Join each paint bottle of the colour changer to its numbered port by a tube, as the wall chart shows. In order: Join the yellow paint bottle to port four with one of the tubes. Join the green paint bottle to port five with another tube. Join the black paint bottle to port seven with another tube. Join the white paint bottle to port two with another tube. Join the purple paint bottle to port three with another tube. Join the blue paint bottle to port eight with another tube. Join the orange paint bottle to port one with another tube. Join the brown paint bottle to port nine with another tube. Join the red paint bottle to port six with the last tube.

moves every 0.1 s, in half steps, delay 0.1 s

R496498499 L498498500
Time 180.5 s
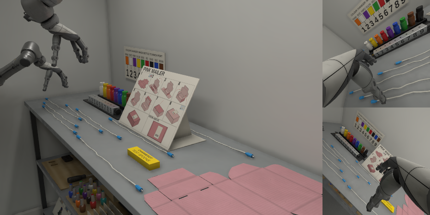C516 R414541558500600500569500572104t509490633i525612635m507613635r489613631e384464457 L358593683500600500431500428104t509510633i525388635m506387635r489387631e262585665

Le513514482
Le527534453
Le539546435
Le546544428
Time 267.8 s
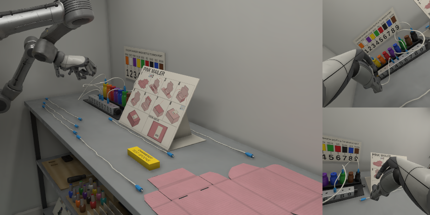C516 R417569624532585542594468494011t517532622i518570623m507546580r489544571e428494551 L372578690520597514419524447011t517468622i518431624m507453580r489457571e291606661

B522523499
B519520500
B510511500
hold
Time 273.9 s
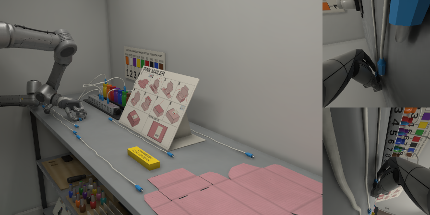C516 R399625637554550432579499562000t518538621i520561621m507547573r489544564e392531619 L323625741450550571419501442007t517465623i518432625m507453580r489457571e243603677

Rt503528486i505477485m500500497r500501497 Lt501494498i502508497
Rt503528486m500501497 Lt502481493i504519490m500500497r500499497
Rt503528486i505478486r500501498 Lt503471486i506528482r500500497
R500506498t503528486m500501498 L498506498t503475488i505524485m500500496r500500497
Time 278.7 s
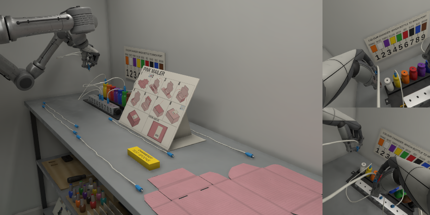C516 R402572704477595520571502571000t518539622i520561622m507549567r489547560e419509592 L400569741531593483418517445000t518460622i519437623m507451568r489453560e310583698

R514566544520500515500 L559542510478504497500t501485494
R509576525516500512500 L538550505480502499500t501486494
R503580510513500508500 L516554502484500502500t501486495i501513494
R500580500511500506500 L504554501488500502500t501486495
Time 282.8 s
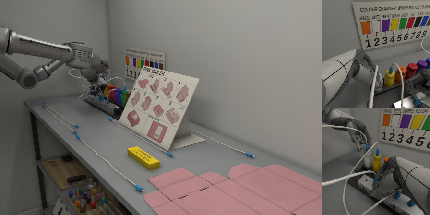C516 R404610711464586536570499572000t518538622i520561622m507549567r489546560e415541592 L409596743528586457417500445000t518460622i520437623m507451568r489453560e313583695

R498502498t504529486i505476484 Lt503474488i504524485m500501500r500501501
R498504498t505530485i506475483 L500504498t504471485i506527482
R499506496t505531484 L500506498t504470484i506528481
R499508496t505531484i506474482 L501506496t504470484r500500499
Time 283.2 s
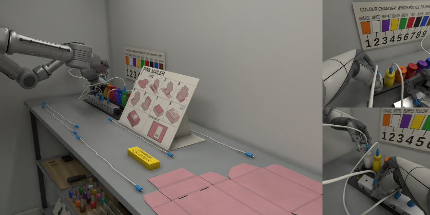C516 R404610711464586536570499572000t518538622i519561622m507549567r489546560e414541592 L409597743529586457417500445000t518460622i519437623m507452568r489454561e313583695

R498510498t505531484 L501508496t504470484
R498512498t505531484 L501510496t504470484
R498512498t505531484 L501512496t504470484
R498514498t505531484 L501514496t504470484
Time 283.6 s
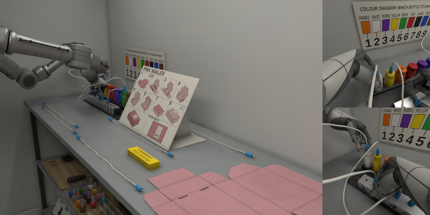C516 R404611711464586536570499572000t518538622i519561622m507549567r489546560e414542593 L409597743529586457417500445000t518460621i519437623m507452568r489454560e313583695

R498516498t505531485 L500516498t504470484
R499518496t505531485 L500516498t504470484
R498518498t505531485 L503518496t504470485
R500518498t505530485 L503518496t504470485
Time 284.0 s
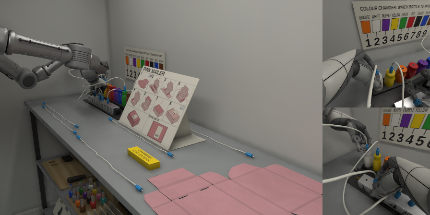C516 R404611711464586537570499572000t518538622i519561622m507549567r489546560e414542593 L409597743529586457417501445000t518460621i520437623m507452568r489454560e313583695

R498518498t505530484 L501518496t504470485
R498510498t505530485 L501512496t504470484
R498506498t505530485 L501504496t504470484i505527482
R498500498t505530485 L501500496t504470484
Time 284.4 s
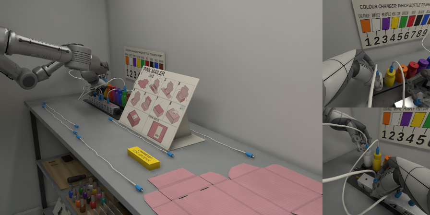C516 R404612711463586536570499572000t518538622i519561622m507549567r489546560e414543593 L409598743529586457417500445000t518460621i520437623m507452568r489454560e313583695

R498496498t505530485 L501496496t504470484
R498494498t505531484 L501494496t504470484
Rt505531484 L501492496t504470484
Rt505531484 Lt504470484
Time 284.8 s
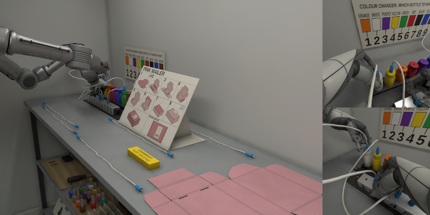C516 R404612711463586536570500572000t518538622i519561622m507549567r489546560e414542593 L409598744528586457417499445000t518460622i520438623m507452568r489454560e313583695

Rt505531484 Lt504470484
Rt505531484 Lt504470483
Rt505531484 Lt505470483
Rt504525488i505479486 Lt503475487i504523486
Rt501510497i501491496 Lt501490496i501509496
Rt500499500i500500501 Lt500501500i500500501
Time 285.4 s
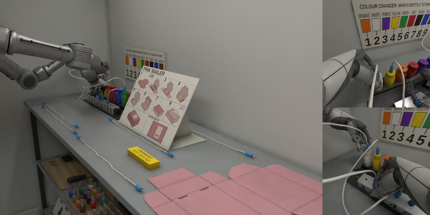C516 R404612712464586536570500572000t518538622i519561622m507549567r489546560e414542592 L409598743528586457417500445000t518460622i519438623m507452568r489454560e313583695

Ri500501500 Li500499500
Lt500501500
Rt500500499i500501499 Li500499499
Rt500498500i500502500 Lt500502499i500498499
Rt499496499i499506500m500499503r500499503 Lt499506500i499495500m500501503r500501503
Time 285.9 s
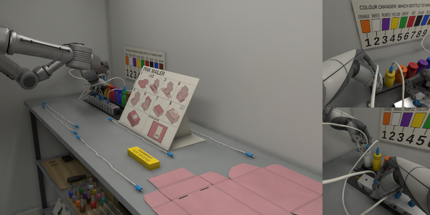C516 R404612712464586536570500572005t517535622i519563622m507549567r489546560e414542593 L410598743528586457417500445003t517463622i519435623m507452568r489454560e313583695

Rt499496500i499506501m500499506r500499506 Lt499506500i499495500m500501506r500501506
Rm500500506r500499506 Lt499504500i499497500m500500506r500501507
R499494494t500499500m500500507r500499506 L498496498t500501500i500499500m500500507r500501506
R513464482m500500506r500498505 L494484503m500500506r500501505
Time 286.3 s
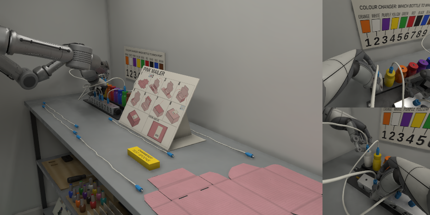C516 R404612712463586536570500572011t517531622i518569623m507548575r489545568e414542592 L409598743528586457417500445011t517468622i518430623m507453575r489455568e313583695

R527428465m500500502 L488468512
R534406458m500500502 L486456514m500500502
R534400460498500498500 L486452514502500500500e510480516
R529398466494500497500 L488448512506500501500r500500501
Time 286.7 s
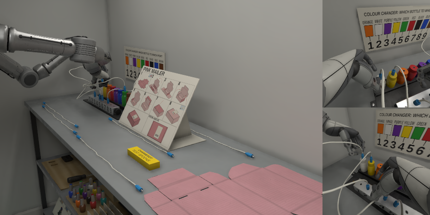C516 R411595705465586536570499571011t517531622i518569623m507547579r489543571e422531584 L407590747529586457417500445011t517468622i518430623m507453580r489456571e313580698

R520394473491500495500m500500502 L491444509512500502500
R509392477487502490500 L488436498520498503500
R499394476482502485500 L481434491526498504500
R489418450478502483500 L457448476529498506500
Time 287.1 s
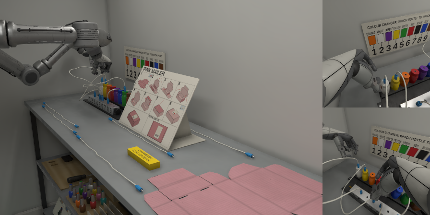C516 R415574699471591529571500570011t517531622i518569623m507547580r489543571e425514581 L404578748527591470417506444011t517468622i518430623m507453580r489456571e313579700

R483448419474504480500 L430468464529496508500
R482474399474504480500 L415488456529496510500
R482488395476504481500 L411498455527498510500
R482504395478502483500 L411508455523498511500
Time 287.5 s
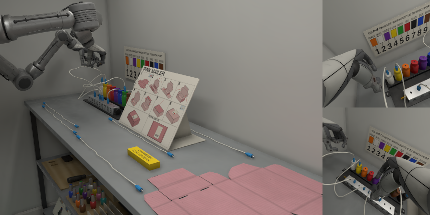C516 R412567680485598515574501568011t517531622i518569623m507547580r489543571e427499574 L388574741523597491419514444011t517468622i518430623m507453580r489456571e301588698

R482510395478502485500 L411514457520498513500
R482514395478504485500 L411518457520498513500
R482518395478504485500 L409518457520498513500
R482524397478502485500 L411522457518496513500
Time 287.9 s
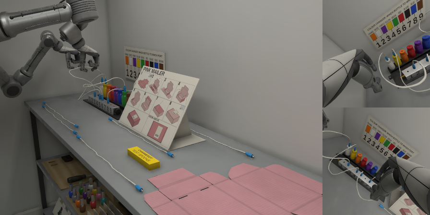C516 R408570658497600502575502566011t517531622i518569623m507547580r489543571e428492566 L369577733515599508419517444011t517468622i518430623m507453580r489456571e286596693

R482528399476502483500 L413528459520496515500
R481536402476504483500 L417534460522496517500
R483544405474504480500 L419540460522498519500
R484554411474504480500 L422548463521498521500
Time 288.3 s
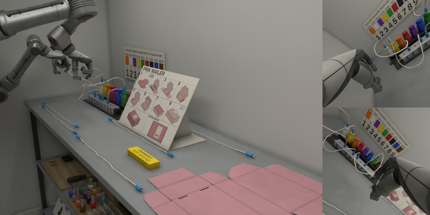C516 R406576640507599488577502564011t517531622i518569623m507547580r489543571e428490563 L353583727506597522419518444011t517468622i518430623m507453580r489456571e273600689

R483564417473506480500 L428554466521496525500
R484576427471506478500 L438564469520496527500
R487586438471504476500 L449572473522496529500
R489594450473504478500 L459578476522496531500
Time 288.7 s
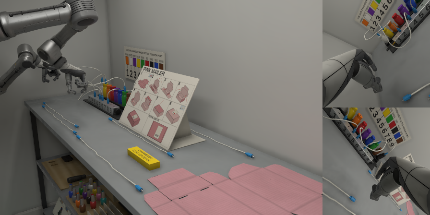C516 R403591623521593470579502561011t517531622i518569623m507547580r489543571e427495570 L338595721489592537418513445011t517468622i518430623m507453580r489456571e256604682

R490600456473504478500 L463582479520496533500
R488602458473504476500e466588586 L467582479518496531500
R487596460473504476500e455576589 L469578479518496529500
R492562473482504485500e466548558 L478552485513498520500
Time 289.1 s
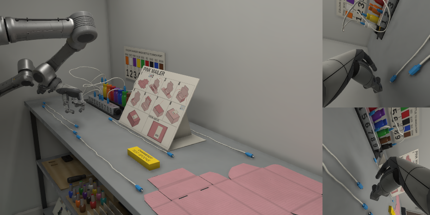C516 R402611613534581452581500558011t517531622i518569623m507547580r489543571e422512586 L329611717468581550418502443011t517468622i518430623m507453580r489456571e246605675

R495524489
L499500496
hold
R500500498500498498500 L500498498500500500500
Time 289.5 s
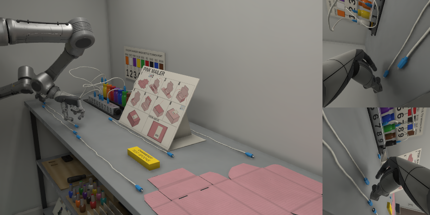C516 R401616611536577447582500557011t517531622i518569623m507547580r489543571e418518594 L327616716463576553418500443011t517468622i518430623m507453580r489456571e244605673

R498508498491498493500e479500531 L500506498509500505500
R498516500482498485500e460510555 L500516498518502513500
R498520502476496483500e453522558 L500522498524502517500
R496522501474496482500 L500524498526500518500
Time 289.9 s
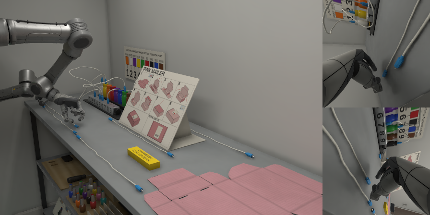C516 R402619611544567440581499559011t517531622i518569623m507547580r489543571e411520603 L327619717458567561417500444011t517468622i518430623m507453580r489456571e244605674

R496526499476496483500 L501528496526500518500
R498528498478498483500 L501528496524502515500
R498526498486498488500 L501526496515502510500
R498524498 L498522498
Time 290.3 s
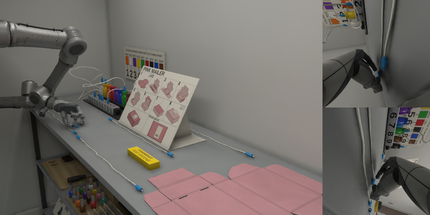C516 R402624610552551431580500560011t517531622i518569623m507547580r489543571e403529610 L327624717452552571417500444011t517468622i518430623m507453580r489456571e245605674

L498512498
Ri500501501 L498508498500500500500i500500501
R500508498500500502500t500502500i500499500 Lt500498500i500501500
Rt500505499i501495499m500500497r500501498 Lt501495499i501505499m500500498r500500498
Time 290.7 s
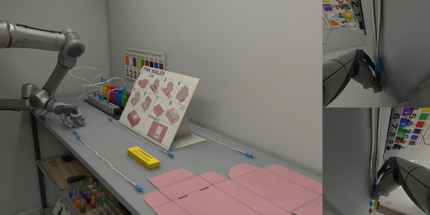C516 R402625610552551432580499560011t517531622i518569623m507547580r489543571e403530610 L327625717452551572417501444011t517468622i518430623m507453580r489456571e245605673

Rt501510497i502490496r500500497 Lt501490497i502509496m500500496r500500497
Rt502520493i504481491m500500496r500500497 Lt502480493i504518492r500500497
Rt503528488i506472484m500500497r500500497 Lt503471488i505526486m500500497r500500497
Rt503526489i505477487m500500497r500500497 Lt502474489i504522488m500500497r500500497
